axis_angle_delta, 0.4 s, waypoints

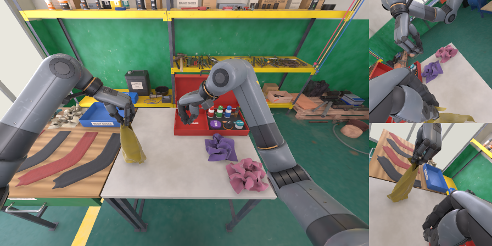R 520 -13 1124, 0 0 -100, 58 82 0, 0, tips 17 43 121, 24 55 125, 6 51 124, -13 41 61. L 515 220 1123, 0 1 -100, -17 98 1, 0, tips 16 -39 125, 24 -52 125, 6 -50 125, -14 -43 56. Base. Head 0 42. Camera 134 0 1462, 74 0 -67, 0 -100 0

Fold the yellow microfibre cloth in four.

right thumb: 0.0 0.0 0.0; index: 0.0 -0.1 0.0; middle: 0.0 0.1 0.0; ring: 0.0 0.0 0.0
left position: 0.0 0.0 0.0; thumb: 0.6 -4.1 -2.1; index: -0.2 2.3 -1.1; middle: 0.0 1.7 -1.1; ring: 0.0 0.0 0.0
base: 0.0 0.0 0.0
head: -0.1 0.0
